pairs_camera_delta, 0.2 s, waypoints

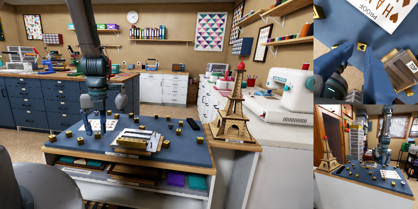R -217 104 625, -3 95 30, 94 -7 32, 30. Base. Camera 340, 3 -95 -30

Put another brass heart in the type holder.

position x=-2 y=+14 z=+4 rotation rx=+0.4 ry=+0.0 rz=+0.1 grip=-4 | base forward=+0 left=+0 turn_left=+0.0
